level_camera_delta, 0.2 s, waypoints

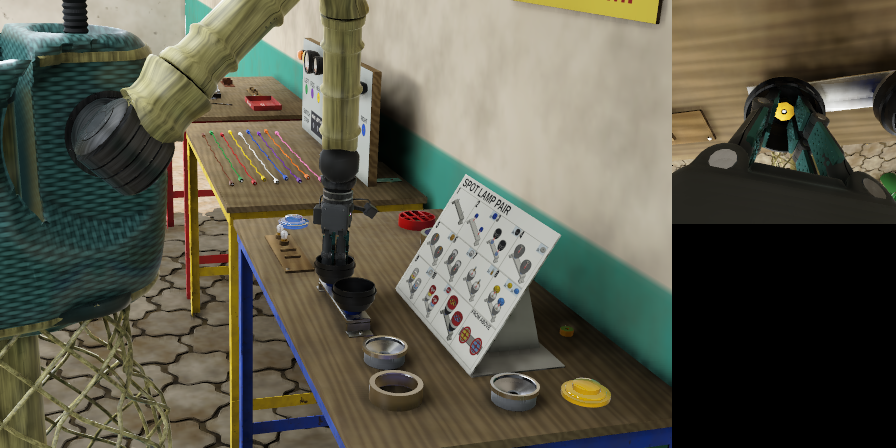R 18 677 1791, -1 100 1, -16 1 -99, 22. Base. Camera 751, 1 31 95, 100 -3 0

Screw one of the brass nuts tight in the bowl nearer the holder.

R500500500500500500510 B500500500
